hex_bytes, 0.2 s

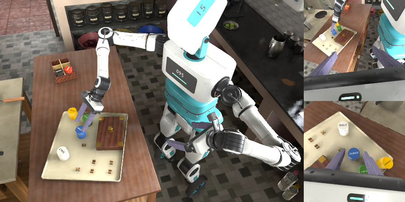R -338 1065 804, -48 80 -35, -59 0 81, 66. L 150 827 585, -49 65 58, 77 0 64, 128. Base. Camera 1164, 2 74 68, 100 -3 0

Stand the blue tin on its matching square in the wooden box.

7B07FE9148008008007C6800800800800800800000800800800
